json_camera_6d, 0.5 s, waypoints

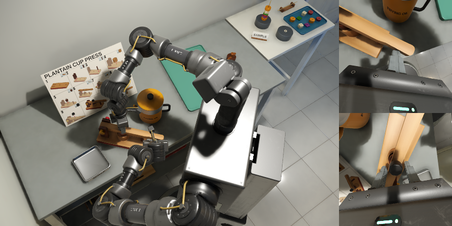R -227 64 1496, -5 53 85, 34 81 -48, 46. L -70 137 1491, -7 -10 99, 100 -1 7, 0. Base. Camera 1435, 5 -53 -85
{"right": {"position": [-0.227, 0.064, 1.496], "rotation": [0.940, -0.261, 0.219, 0.338, 0.807, -0.484], "gripper": 0.046}, "left": {"position": [-0.070, 0.137, 1.491], "rotation": [-0.002, -0.994, -0.105, 0.997, -0.010, 0.074], "gripper": 0.000}, "base": [0.000, 0.000, 0.000]}

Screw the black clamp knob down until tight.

{"right": {"position": [-0.227, 0.065, 1.495], "rotation": [0.102, -0.840, 0.533, 0.994, 0.111, -0.014], "gripper": 0.046}, "left": {"position": [-0.069, 0.137, 1.491], "rotation": [0.004, -0.994, -0.105, 0.998, -0.003, 0.069], "gripper": 0.000}, "base": [0.000, 0.000, 0.000]}
